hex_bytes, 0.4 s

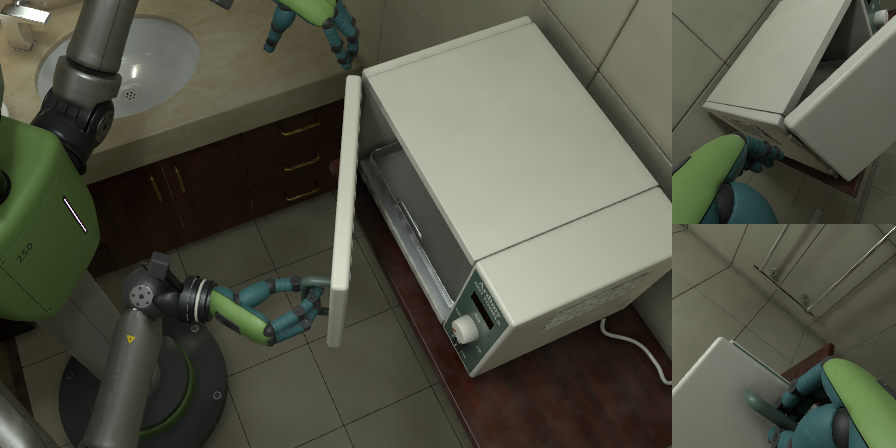R -6 838 336, 88 1 48, 48 0 -88, 0, tips 15 38 124, 22 54 125, 5 51 123, -13 52 122, -28 59 110. L -16 747 676, 0 100 0, -98 0 20, 96, tips 15 12 123, 21 -106 124, 4 -106 125, -13 -107 122, -28 -104 102. Camera 981, 3 89 46, 100 -3 0

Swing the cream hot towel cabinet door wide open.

7F462D62075173C7F9FFD800800800800800800800800800800800800800800800800801800800800800000800800800800800800800800800800800800800800800
